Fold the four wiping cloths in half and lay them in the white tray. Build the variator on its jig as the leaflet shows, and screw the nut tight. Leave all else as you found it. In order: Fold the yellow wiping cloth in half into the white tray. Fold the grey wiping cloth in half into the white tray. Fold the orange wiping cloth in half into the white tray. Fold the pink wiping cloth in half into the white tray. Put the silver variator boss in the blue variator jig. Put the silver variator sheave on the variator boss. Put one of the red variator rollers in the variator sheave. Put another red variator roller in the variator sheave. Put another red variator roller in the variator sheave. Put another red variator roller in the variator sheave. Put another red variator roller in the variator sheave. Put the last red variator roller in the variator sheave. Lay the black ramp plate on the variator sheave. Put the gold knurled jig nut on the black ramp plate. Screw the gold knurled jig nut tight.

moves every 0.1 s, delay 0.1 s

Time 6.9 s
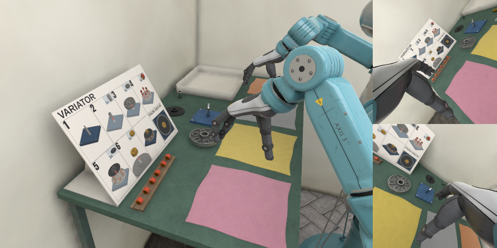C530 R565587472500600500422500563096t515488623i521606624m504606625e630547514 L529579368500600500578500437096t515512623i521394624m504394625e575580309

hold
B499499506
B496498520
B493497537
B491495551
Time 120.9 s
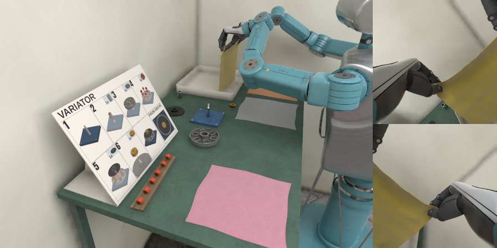C530 R570578611463590522423457546000t515540624i523551626m504549625e670581588 L544577568462590522577544454000t516460625i522449626m504454625e561579484

R500500500
hold
hold
hold
hold
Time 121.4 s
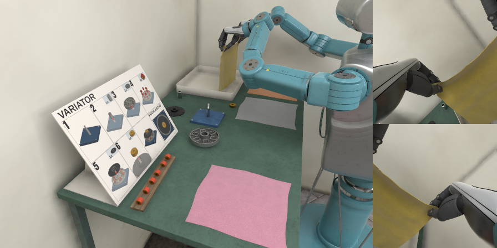C530 R570578611463590522423457546000t515540624i523551626m504549625e670580588 L544578568462590522577544454000t516460625i522449626m504454625e561579484

hold
R499502500 L500502501
R499505501 L499505501500500499500
R498508501 L498508501
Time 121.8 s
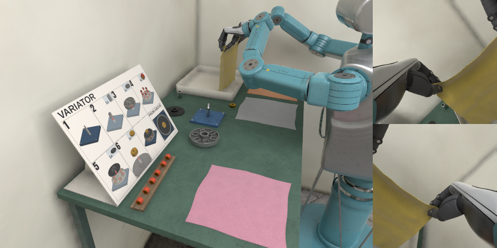C530 R569578611463590522423456546000t515540624i523551626m504549625e670581588 L544578568462590522577544454000t516460625i522449626m504454625e561579484

R496509502 L496509502
R493509503500500501500 L494509504500500501500
R492509505 L492509505501500501500
R491509506501500502500 L490509505501500502500
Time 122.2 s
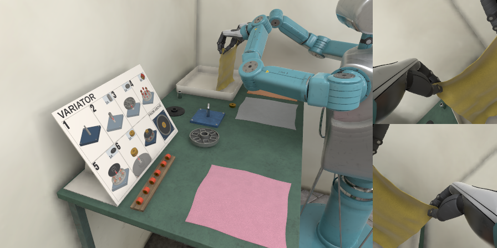C530 R568581612462590522423456546000t515540624i523551626m504549625e669582587 L542581569463590522577543454000t516460625i522449626m504454625e561581484

R490509506 L490509505501500502500
R490510505501500502500 L491510505501500502500
R491510505501500503500 L491510505502500502500
R491511505502500503500 L491510505502500502500
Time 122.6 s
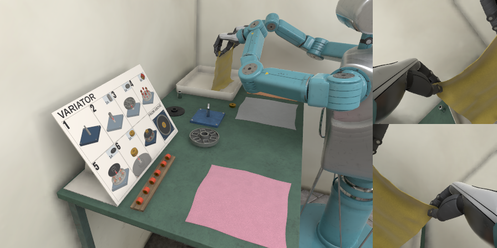C530 R564585615460589523424454545000t515540624i523551626m504549625e667585586 L538585572460589524576546455000t516460625i522449626m504454625e561583483

R491510505 L491511505501500502500
R492511505501500502500 L491511505501500503500
R492511505501500503500e498504499 L491511505
R492511505 L491511505502500502500
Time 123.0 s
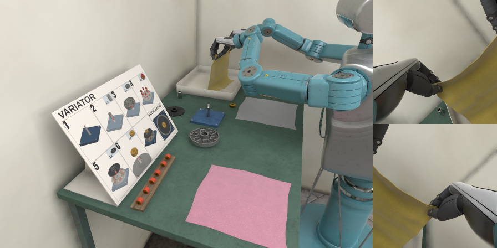C530 R560590617457587525425450544000t515540624i523551626m504549625e666587585 L534590574457587525575550456000t516460625i522449626m504454625e561586483

R491510505502500502500 L492511505502500502500
R491511504502500502500 L492511504501500502500
R492511505501500502500 L491510505501500502500
R491511505501500502500 L491510505501500502500
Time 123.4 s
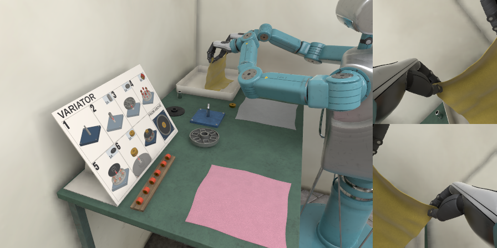C530 R556594619455585527427447543000t515540624i523551626m504549625e664589584 L530594576455585527573552457000t516460625i522449626m504454625e561589483

R490511505501500502500 L491511505501500502500
R490510506501500502500 L490511506502501502500
R490510506502500503500 L489510507502501502500
R489510506 L489510506501500502500
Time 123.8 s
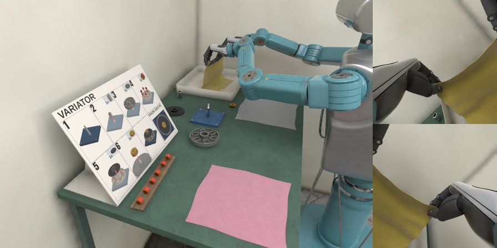C530 R552599622452583528428445543000t515540624i523550626m504549625e661591582 L526599579453583529572555457000t516461625i522449626m504454625e562590483

R489510507501501502500 L489510506501500503500e502499503
R489510506501500502500 L489510506
R489511506501500502500 L489510506502500502500
R490511506501500502500 L491511506
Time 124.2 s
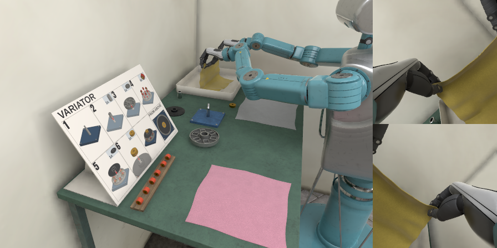C530 R547603625450581530430442542000t515540624i523550626m504549625e656592580 L521603581450581530570558458000t516461625i522449626m504454625e563590484

R492511505501500502500 L492511504501500502500e502499503
R494511504 L494511504e501498502
R495511502501500501500 L495511503501500501500e501499502
R497512501 L498512502e501500501
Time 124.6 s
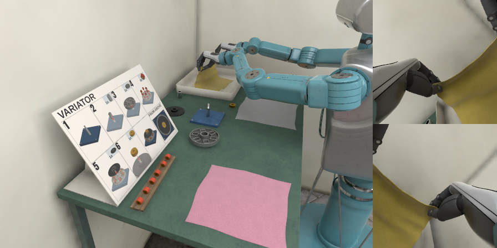C530 R543608627448580530432440541000t515540624i523550626m504549625e652593577 L518608584448580531568561459000t516461625i522449626m504454625e564590485

R500512500 L500511500e500501500
R503513499 L503512498499500499500e498502498
R506513497499500499500 L505514496e497504497
R508512496498500498500 L507512495499500498500
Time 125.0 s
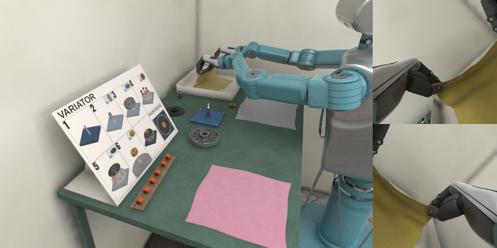C530 R543613627447579531432439540000t515540624i523550626m504549625e652595576 L518613584448580531568561459000t516461625i522449626m504454625e564591485

R509508495499500497500 L509509495499500497500
R510508494498500496500 L510507494498500497500
R510507494498500496500 L510507494497500496500
R511506494498500496500 L511507494497500496500
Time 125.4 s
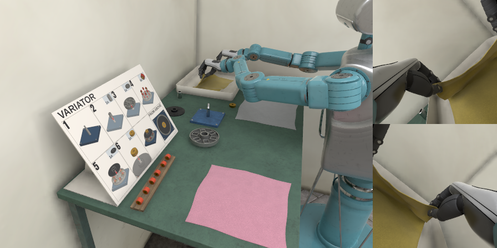C530 R547617625451582529430443542000t515540624i523550626m504549625e656599577 L521617582451582530570558458000t516461625i522449626m504454625e563593483

R511507494497500496500 L511507494498500496500
R510508494497500496500 L510508494498500496500
R509508494498500496500 L509508494498500496500
R510509495498500496500 L510509495498500496500
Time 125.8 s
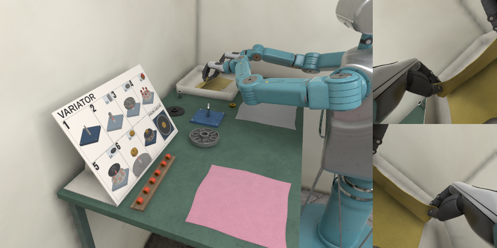C530 R552621622455586526427448544000t515540624i523551626m504549625e660600579 L526621579456586527573552456000t516460625i522449626m504454625e561595481

R510510495498500497500 L509510495498499496500
R509510495498500497500 L509510495498500497500
R508509495498500497500 L509509495498500497500
R507508495498500497500 L508509496498500498500
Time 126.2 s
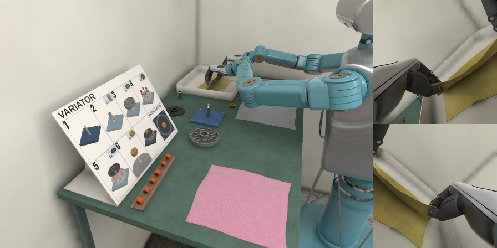C530 R556625620460588524424453545000t515540624i523551626m504549625e664602580 L530625576460588524576547455000t516460625i522449626m504454625e561597480

R507508496 L506508496499500498500
R505506497499500499500e506500503 L505506497
R504504498 L503504498499500499500
R502502499
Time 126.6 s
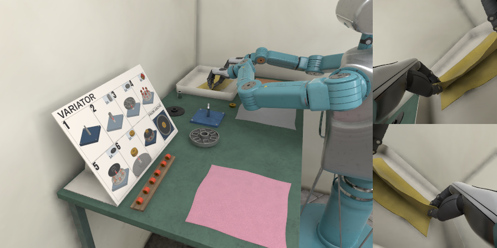C530 R559628618462590522423456546000t515540624i523551626m504549625e667604581 L533628574463590523577544454000t516460625i522449626m504454625e561599479

hold
hold
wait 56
R501502499 L501502499
R503505498 L502505498
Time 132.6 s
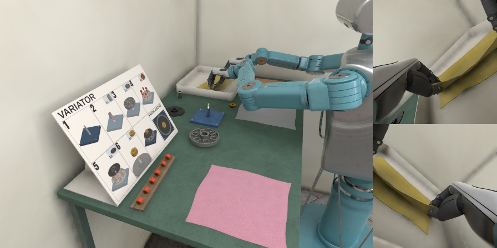C530 R559629617462590522423457546000t515540624i523551626m504549625e667604581 L533629574463590522577543454000t516460625i522449626m504454625e561600479

R505506498 L503507498e499501498
R505506498501500499500 L503506499
R505506497 L502506499
R504506497 L502506498
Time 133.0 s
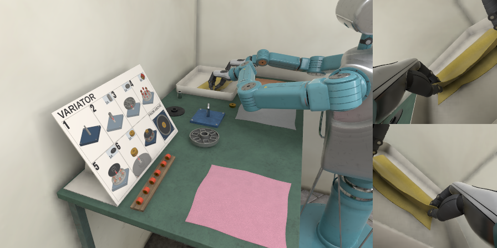C530 R561631616463590522423457546000t515540624i523551626m504549625e669605581 L535631574463590522577543454000t516460625i522449626m504454625e561600478

R503504499 L501504499
R501502500
hold
hold
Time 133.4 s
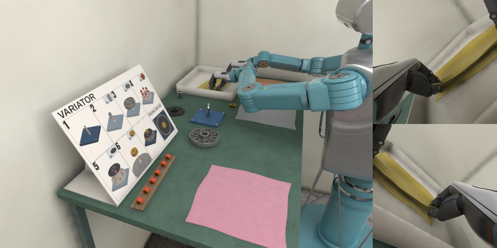C530 R562632616463590523423457546000t515540624i523551626m504549625e670606581 L535633573463590522577543454000t516460625i522449626m504454625e561601478

hold
Rt501515495i497489496m501497499 L500499500501499501500t501485494i498511496m500502498
Rt501504498i498499499m501505500 Lt500496497i499500499m500493500
Rt500491500i499511500m500514501 L501500500500500500500t499508499i499487501m500487499
Rt500487500i499511499m500515500 L500500500t499512500i500484500m500482501
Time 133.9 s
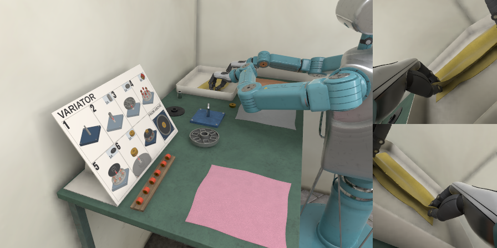C530 R562632616463590523422457546000t515540624i522552626m504552625e670606581 L535632573462590523577544455000t516460624i521448626m504452624e561601478

R500499500t501485500i499516499m500513500 Lt499514501i500483500m500482501
Rt500491500i499510500 Lt500508501i500493499m500489501
Rt500493500i500505500m500503500 Lm500496500
Lt500504500
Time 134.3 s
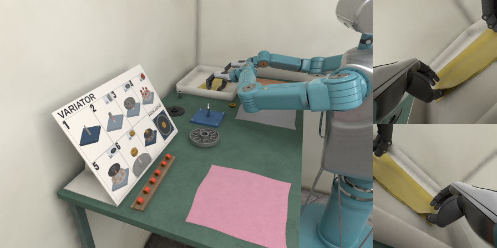C530 R562632616463590523423457546023t515529624i521567625m504567625e670606581 L535632573462590523577544454023t515470624i521432626m504433625e561601478

Rt500495501i500499500 Li500501500m500501500
Lt500504500
Rt500495501 L500500500t500504501
R500500500t500495501 Lt500505501
R501500499 L501498500
R502499499 L502497500
R504497498t500496501 L503495499t500504501
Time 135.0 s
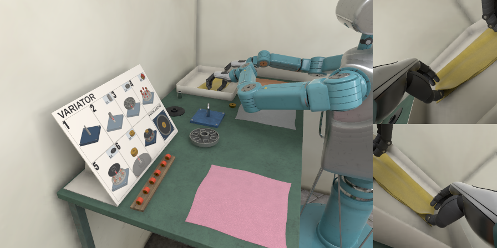C530 R562632616463590523422457546024t515527624i521566625m504567625e670606581 L535632573462590522577544454024t515473624i521433625m504434625e561601478

R505495497 L505494498
R506492497500499501500 L506492496t500498500
R506490497t500502500 L507490495
R506488496499500500500t500503500 L507489495t500497500
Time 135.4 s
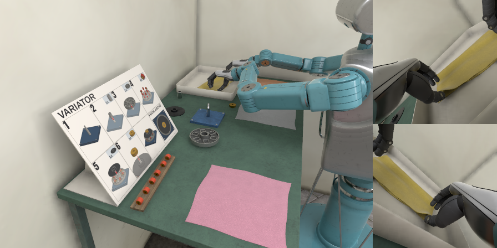C530 R564630615463590522422456546028t515524625i521566625m504567625e673606582 L537629572462590523577544454027t515476625i521433625m504434625e560601477

R505487496 L507489496
R505487497499500499500t500502500 L506488497t500499500
R505487498499500498500 L505487498499500499500
R504487498 L505487497499500498500
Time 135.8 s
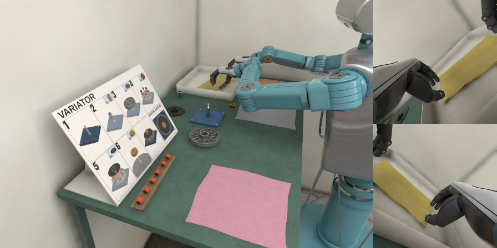C530 R567625613463590521422457546025t515526625i521566625m504567625e675604583 L540624570462590523577544454025t515473625i521433625m504434625e559600477

R504487497499500498500 L506487497499500497500
R504487497499500498500 L505487497498500498500e498490502
R505487497499500498500 L505487497498500498500
R505487497499500497500 L506487497499500498500
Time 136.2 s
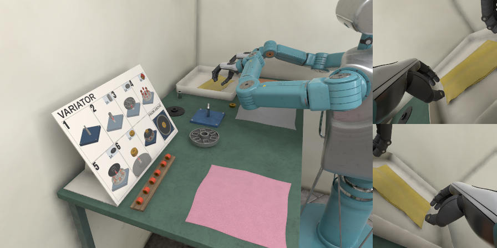C530 R568619612466592520421460547024t515527625i521566625m504567625e675601585 L542619569465591521579540453024t515473625i521433625m504434625e558597477

R505488497498500497500 L506488497499500497500
R505488497498500497500 L506488497498500497500
R506488497498500497500 L507489496498500497500
R506489497498500497500 L507489496498500497500
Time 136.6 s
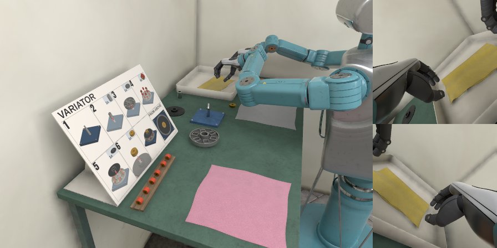C530 R571614610469593518420464548024t515527625i521566625m504567625e675598586 L545614568469593519580536453024t515473625i521433625m504434625e558594478

R505490497498500497500 L505490497498500497500
R504492498498500497500 L504492498498500497500
R503495499 L503495498
R502497499499500498500 L502497499499500499500
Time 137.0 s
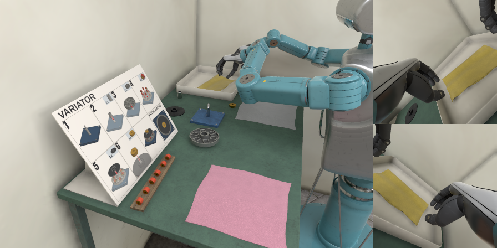C530 R573610609473595515418469549024t515527625i521566625m504567625e675595587 L547609566473595516582532451024t515473625i521433625m504434625e558592479

R501498499500500499500
hold
hold
hold
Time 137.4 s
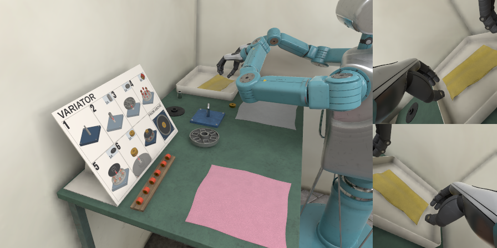C530 R574609609474596515418470549024t515527625i521566625m504567625e675594587 L548609566474595515582530451024t515473625i521433625m504434625e558591479

B497499501
B489496505
L501499499 B479491510
B469486515
R501499500 B459482519
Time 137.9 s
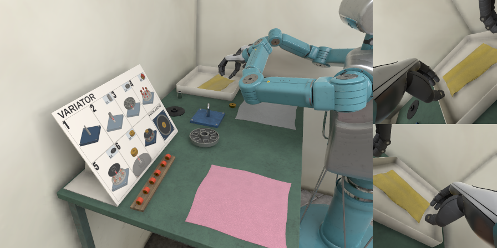C530 R576609605475596515417471548024t515527625i521566625m504567625e678594585 L551609562474595515583530452024t515473625i521433625m504434625e563591476

B452479523
B446477526
B443475528
B442474528
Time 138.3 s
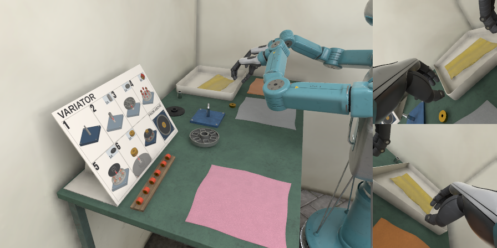C530 R587609591473596513414471542024t515527625i521566625m504567625e690594578 L565609546473595513586530458024t515473625i521433625m504434625e582591461

B443474528
B446476526
B451478524
B457481521
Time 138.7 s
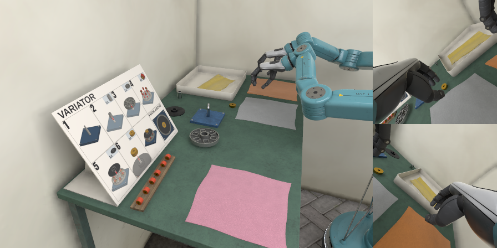C530 R602609575472596511411470534024t515527625i521566625m504567625e705594570 L584609528471595511589531466024t515473625i521433625m504434625e608591444

B466485517
B476490512
B486494506
hold
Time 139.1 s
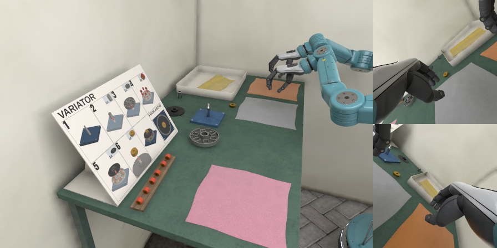C530 R612609565472595509409470529024t515527625i521566625m504567625e715594566 L596608517471595509590531471024t515473625i521433625m504434625e625591435

hold
hold
hold
hold
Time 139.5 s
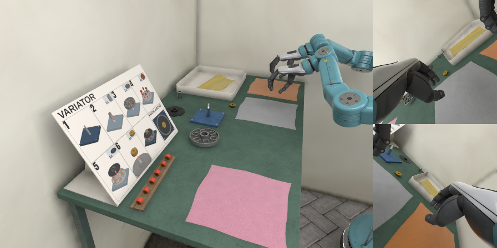C530 R612609565472596509409470529024t515527625i521566625m504567625e716594566 L597609517471595509591530471024t515473625i521433625m504434625e626591435

hold
hold
R501501498t500496500i500504500m500504500 L501501498t500504500i500496500m500496500
R503503496500500499500t500490500i500510500m500510500 L502503496500500499500t500510500i500490500m500490500
R504505493499501498500t500485500i500515500m500515500 L503505493499500498500t500515500i500485500m500485500
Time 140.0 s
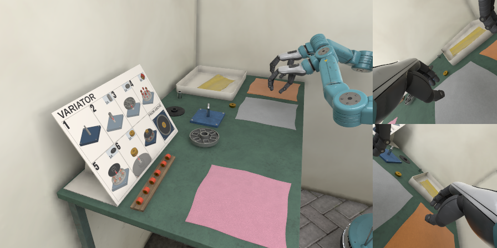C530 R613609564472596509409470529025t515526625i521567625m504567625e716595566 L597609517471595509591531471025t515473625i521433625m504433625e626591435

R505506491499501498500t500482499i500517500m500517500 L504506491499501498500t500517500i500483500m500483500
R506507488499500498500t500482499i500518500m500518500 L505508489499501498500t500518500i500482500m500482500
R507509487499501497500t500481500i500518500m500518500 L506509487499501497500t500519500i500482500m500482500
R507509486499501497500t500482499i500515500m500518500 L506509487499501497500t500519499i500482499m500482500
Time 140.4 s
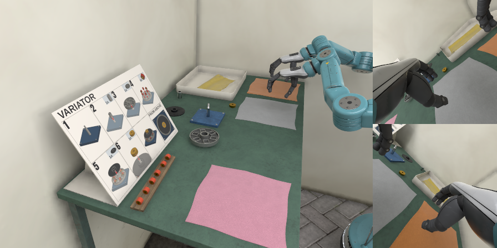C530 R615611560474596508409473530063t515508624i521586626m504586625e717596566 L599611513473596508591528469063t515492625i521414626m504414625e625594431

R507509486499501497500t500486499i500510500m500514500 L506509487499501497500t500515498i500487499m500486500
R508509486499501497500i500508499 L506509487499501496500
R508509486499501497500 L506509487499501496500i500498499
R507509486499501497500 L506509487499500497500
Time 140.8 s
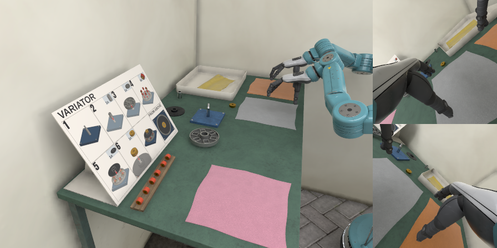C530 R618615554479597507408477532096t515489623i521603625m504605625e717598565 L602615507478597507592523468096t515511623i521396625m504395626e624597426

R507509487499500497500 L506509487499500497500
R508509487499500497500 L506509487499501497500
R508509486499501497500 L506509487499501497500
R507509486499501497500 L506510487498501497500
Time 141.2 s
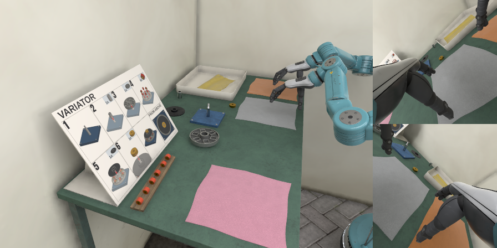C530 R621619549483598506407482533096t515488623i521606624m504606625e717600564 L604619501483598506592519467096t515512623i521398626m504394626e623601422

R507509486499501497500 L506509487498501497500
R507509486499501497500 L506509487499501497500e498503488
R507509486499501497500 L506509487499501497500
R507509487499501497500 L506509487499501497500
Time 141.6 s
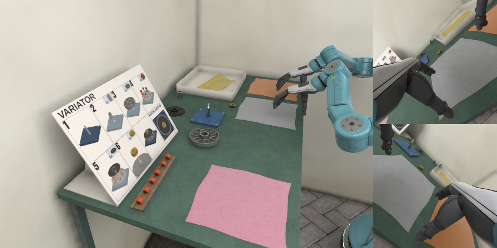C530 R625623542487599505407486535096t515488623i521606624m504606625e716602563 L607623496487599505593514465096t515512623i521398626m504394626e622603416

R508509487499501496500 L506509488499500497500
R508509486 L506509488499500496500
R507509486499500497500 L506509487499501497500
R507508488499501497500e497501498 L506509488499501497500
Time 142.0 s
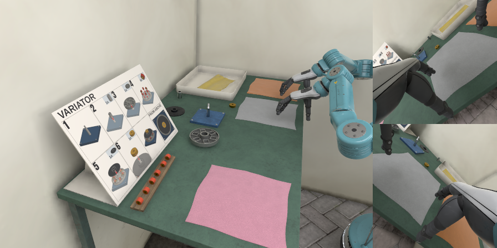C530 R628627536491600503407490536096t515488623i521606624m504606625e715604562 L610627490491600504593509464096t515512623i521398626m504394626e622606412

R506507490499501497500 L505507490499501497500
R504505493 L503505492
R503504494 L502504495499500499500
R502502497500500499500
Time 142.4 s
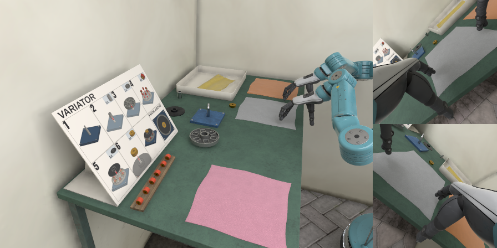C530 R630630532495600502407494537096t515488623i521606624m504606625e714605561 L612630486495600503593506463096t515512623i521398626m504394626e622608407

L501501499
hold
hold
hold
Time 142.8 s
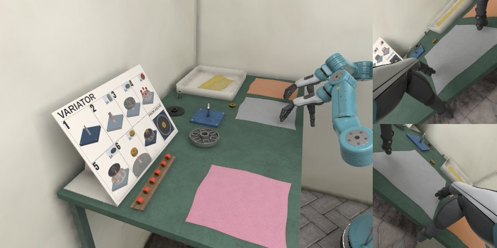C530 R631631531496600502407495537096t515488623i521606624m504606625e714605561 L612631485495600502593505463096t515512623i521398626m504394626e623608407

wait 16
R500501500 L500501500
R500503500 L500503501
R500506500 L499506501
R500508500 L500507501
R500508500 L500507501
